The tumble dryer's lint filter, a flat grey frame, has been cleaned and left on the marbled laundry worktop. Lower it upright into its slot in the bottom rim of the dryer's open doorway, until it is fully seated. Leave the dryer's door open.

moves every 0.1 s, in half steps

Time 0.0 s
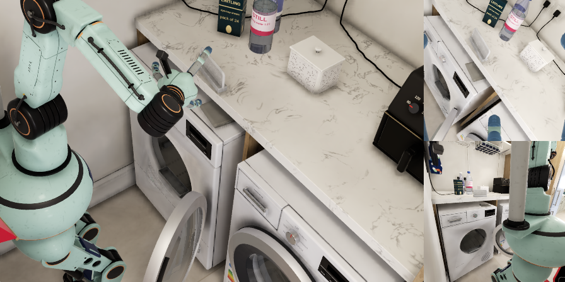C547 R491723514521533592597507475142t500418647i571541647m429541647e416673511

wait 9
Rt500501500i499500500m501500500
R501504506496500509500t500512500i490494500m510494500
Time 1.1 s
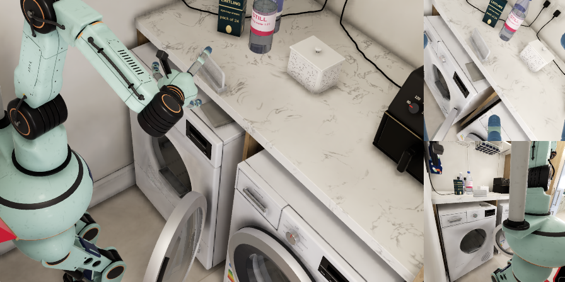C547 R491723514521533592597507476142t500418647i571541647m429541647e416673511

R503506514492500518500
R503510522489500525500t500510499i491495499m509495499
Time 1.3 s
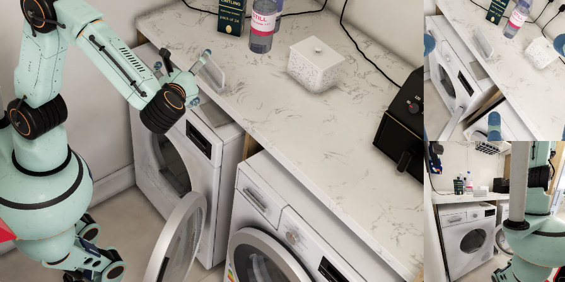C547 R491723515519537591596512475128t500428647i562536647m438536647e416673511

R504512526486500530500t500507499i491495499m509495499
R504514528482500532500t500506500i490495500m510495500
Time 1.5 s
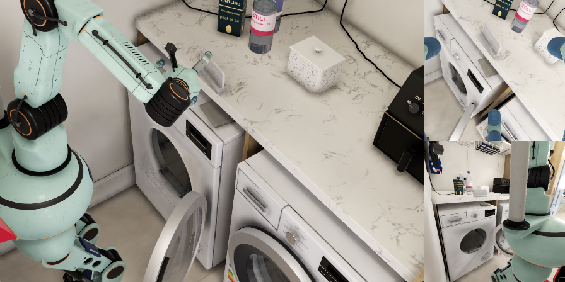C547 R491725518514544589594522475118t500432646i558534647m442533647e416673513

R504514528481500533500t500505500i490494500m510494500
R504516530479502533500t500506500i489494500m511494500
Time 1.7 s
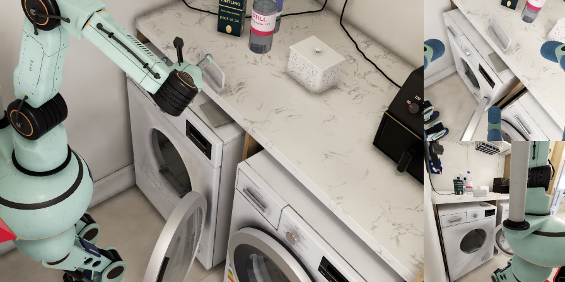C547 R491727521508551585591531473106t500436647i552530647m448530647e416673514

R505516532478502531500t500507500i490494500m510494500
R505516532475502528500t500508500i490494500m510494500
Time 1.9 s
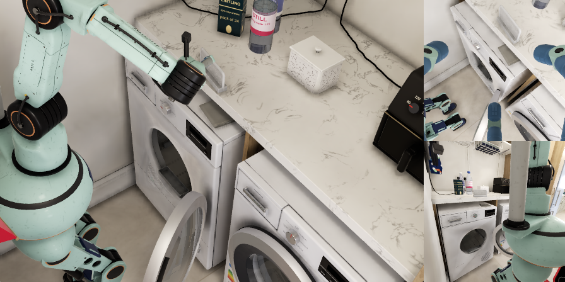C547 R491728523503557582588538470097t500439646i547527647m453527647e416673515

R505516532475504528500t500508500i490494496m510494496
R505516534473504526500t500509500i490494492m510494492
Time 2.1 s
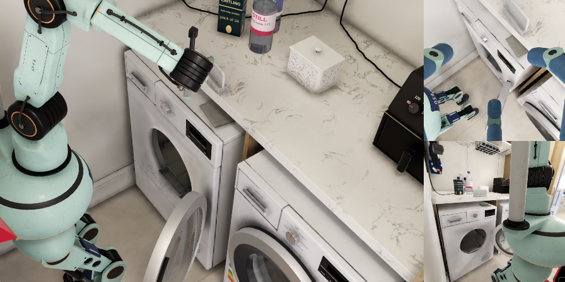C547 R492731527496566575582545464081t500445646i539523646m461523646e417673517

R503516534473504524500t500509500i488493487m512493487
R505516534472504522500t500510498i490494490m510494490
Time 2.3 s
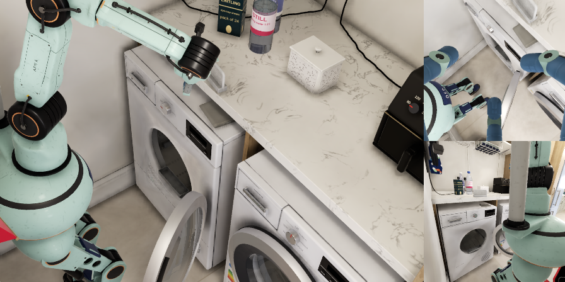C547 R492733531491573567577548458065t500451647i532518639m468518639e417673518

R504518536470504521500t500512493i490494494m510494494
R504520538467506517500t500512489i491495498m509495498
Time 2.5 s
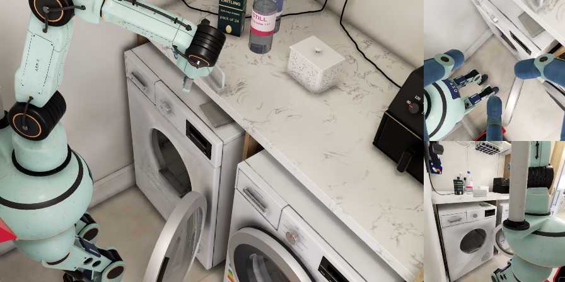C547 R492735534485579559572550452051t500458644i526515633m474515633e418673520

R505520540467506515500t500512489i495497499m505497499
R505518540466506513500t500510493i496498500m504498500
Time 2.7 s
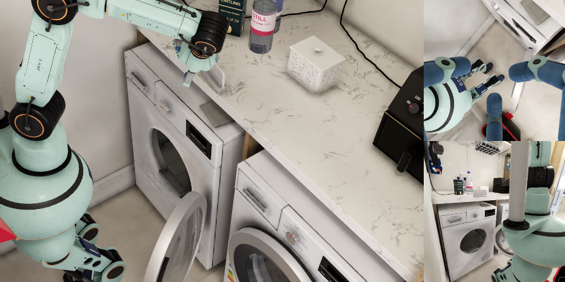C547 R493737538482585549568547444038t500466636i521512633m479512633e419673521

R505520540463506510500t500508497i498499500m502499500
R505522542464504506500t500506499
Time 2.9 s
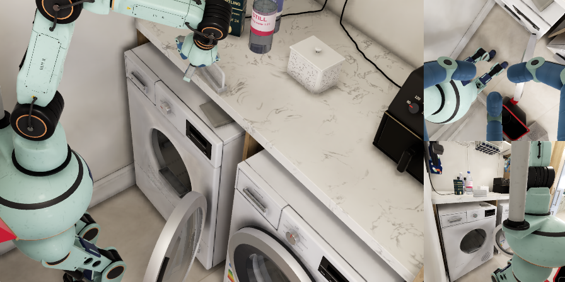C547 R493740542479590537565541436033t500472633i520511633m480511633e420674524

R503522544464504504500t500505500
R503522544463506500500t500494501i498499499m502499499
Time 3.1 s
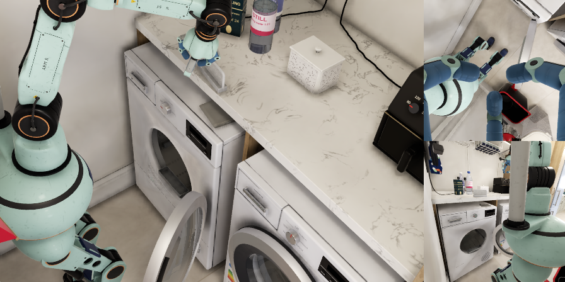C547 R494742547478594525563533430030t500475633i519511633m481511633e421675526

R503524544464506495500t500503500i500500499m500500499
R504526546465504491500i501500500m499500500
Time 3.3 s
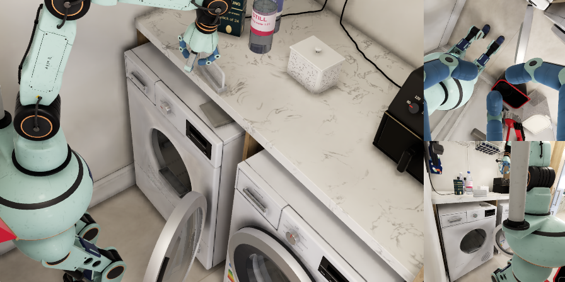C547 R494744550479597515562525426031t500473634i518511632m482511632e422675529

R503526551464502487500
R503526551468500482500t500502499
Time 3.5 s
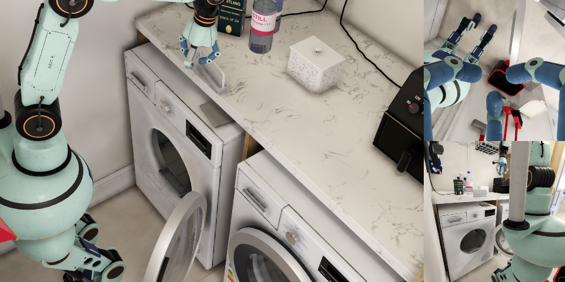C547 R494747555482598502562513423028t500477633i519511632m481511632e422676532

R501528553471500478500
R501530553474500473500
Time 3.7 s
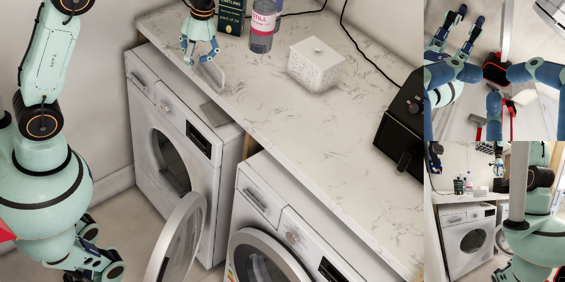C547 R495751561492599488562495422028t500478633i519511632m481511632e422676535

R501530553477498470500
R501530553483494467500
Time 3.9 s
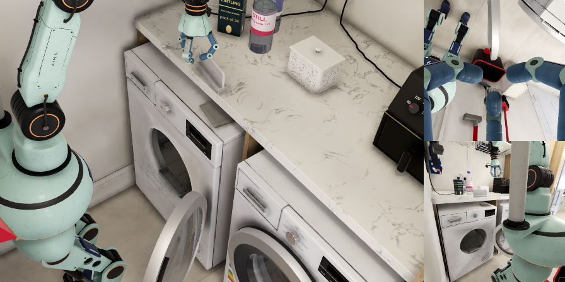C547 R496754567502598479562482423028t500478632i520511633m480511633e420676537

R501532553488492464500
R501532551494490464500
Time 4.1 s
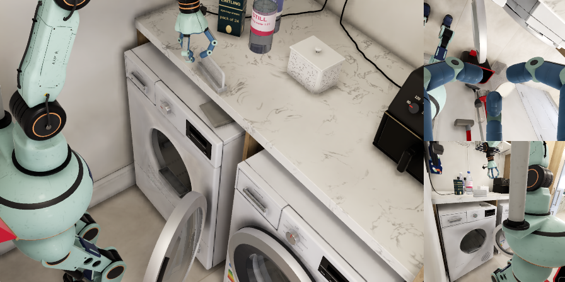C547 R496758573516595474561470427028t500478632i520511633m480511633e418676539

R501532551498488464500
R503532551505486464500
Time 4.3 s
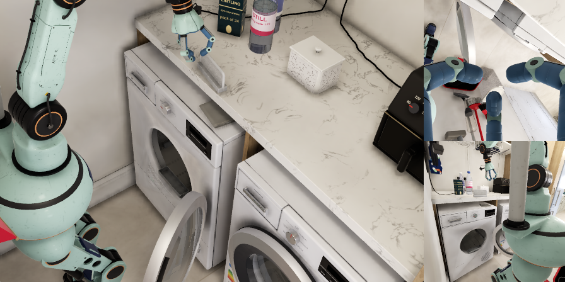C547 R497761578530592474559461430028t500478632i520511633m480511633e416675540

R502530549509484467500
R502530549514480470500
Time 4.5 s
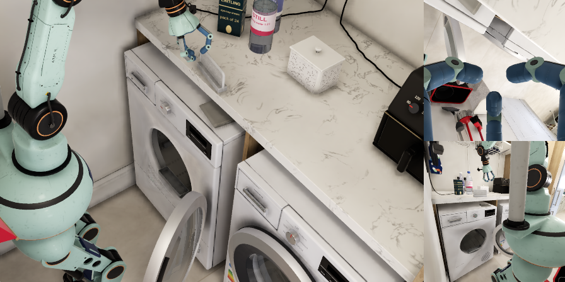C547 R497764584542588478558455432028t500478632i520511633m480511633e415675540

R502532549519478473500
R502532547522478479500
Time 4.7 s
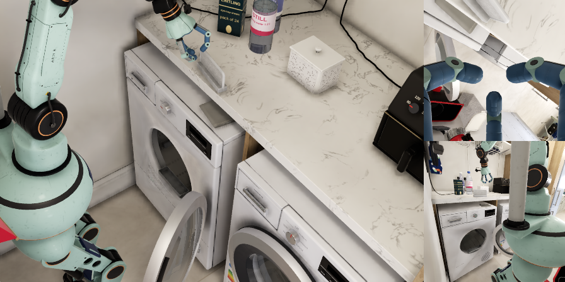C547 R498768590552584488559454434028t500478632i520511633m480511633e413675540

R503530544525476482500
R505528544526474486500
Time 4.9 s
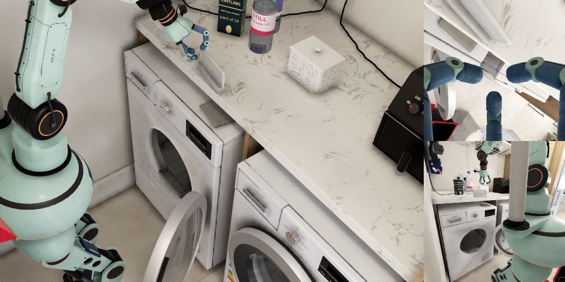C547 R498770594557582497561455434028t500478632i520511633m480511633e413674540

R505528542527474490500
R506526536525476494500
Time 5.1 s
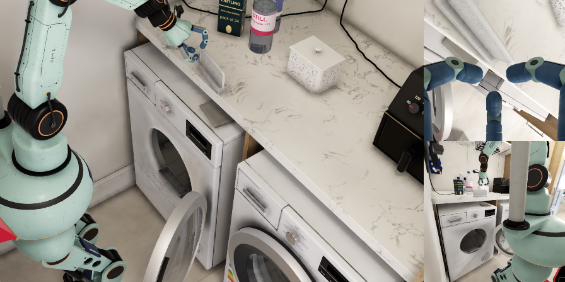C547 R499774600561578513566459437028t500478632i520511633m480511633e413674540

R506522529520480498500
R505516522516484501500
